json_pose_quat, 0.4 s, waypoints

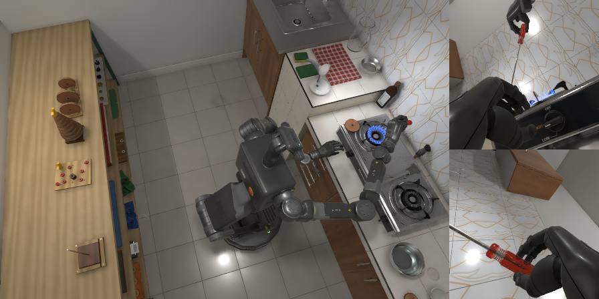R 758 -47 386, 99 6 -11, 1 81 58, 17, tips 14 31 124, 25 63 125, 5 63 126, -10 43 56, -22 41 51. L 565 29 55, 91 -14 -39, -40 -6 -91, 26, tips 15 -26 124, 21 -67 125, 4 -67 125, -13 -68 121, -28 -70 109. Base. Camera -372 -402 1642, 16 40 -90, 93 -37 1
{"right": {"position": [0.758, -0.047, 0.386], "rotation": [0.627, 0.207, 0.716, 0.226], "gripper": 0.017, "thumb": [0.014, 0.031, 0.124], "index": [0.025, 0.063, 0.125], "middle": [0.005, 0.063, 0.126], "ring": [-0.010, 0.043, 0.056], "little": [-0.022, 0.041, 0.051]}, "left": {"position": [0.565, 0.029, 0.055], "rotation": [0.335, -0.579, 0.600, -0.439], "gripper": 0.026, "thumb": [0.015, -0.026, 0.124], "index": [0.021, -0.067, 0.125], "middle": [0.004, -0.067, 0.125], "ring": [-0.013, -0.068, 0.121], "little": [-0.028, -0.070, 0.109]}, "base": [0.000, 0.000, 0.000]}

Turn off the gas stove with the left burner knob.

{"right": {"position": [0.754, -0.108, 0.350], "rotation": [0.581, 0.360, 0.693, 0.229], "gripper": 0.002, "thumb": [0.016, 0.055, 0.115], "index": [0.022, 0.052, 0.122], "middle": [0.005, 0.050, 0.120]}, "left": {"position": [0.563, 0.002, 0.025], "rotation": [0.404, -0.529, 0.593, -0.453], "thumb": [0.015, -0.026, 0.125], "ring": [-0.013, -0.068, 0.123]}}
